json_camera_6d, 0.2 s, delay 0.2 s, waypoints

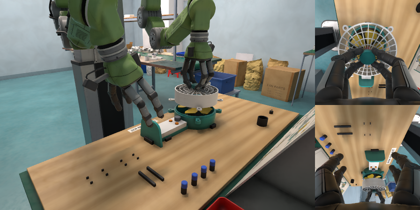R -52 12 510, 26 79 56, -67 -26 69, 115, tips 18 -65 147, 18 65 146, -18 65 147, -18 -65 147. L 141 -74 716, 1 93 36, 67 26 -69, 18, tips 19 17 146, 18 -17 146, -18 -16 145, -18 16 146. Base. Camera 351, -2 -93 -37
{"right": {"position": [-0.052, 0.012, 0.510], "rotation": [-0.691, 0.557, -0.461, -0.674, -0.263, 0.691], "gripper": 0.115, "thumb": [0.018, -0.065, 0.147], "index": [0.018, 0.065, 0.146], "middle": [-0.018, 0.065, 0.147], "ring": [-0.018, -0.065, 0.147]}, "left": {"position": [0.141, -0.074, 0.716], "rotation": [0.738, -0.256, 0.624, 0.675, 0.260, -0.691], "gripper": 0.018, "thumb": [0.019, 0.017, 0.146], "index": [0.018, -0.017, 0.146], "middle": [-0.018, -0.016, 0.145], "ring": [-0.018, 0.016, 0.146]}, "base": [0.000, 0.000, 0.000]}

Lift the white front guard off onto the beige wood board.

{"right": {"position": [-0.052, 0.012, 0.510], "rotation": [-0.689, 0.563, -0.457, -0.673, -0.262, 0.692], "gripper": 0.114, "thumb": [0.018, -0.065, 0.147], "index": [0.018, 0.064, 0.147], "middle": [-0.018, 0.065, 0.147], "ring": [-0.018, -0.065, 0.147]}, "left": {"position": [0.192, -0.104, 0.745], "rotation": [0.753, -0.252, 0.608, 0.658, 0.269, -0.704], "gripper": 0.002, "thumb": [0.018, 0.000, 0.139], "index": [0.018, 0.008, 0.135], "middle": [-0.018, 0.005, 0.136], "ring": [-0.018, -0.006, 0.136]}, "base": [0.000, 0.000, 0.000]}
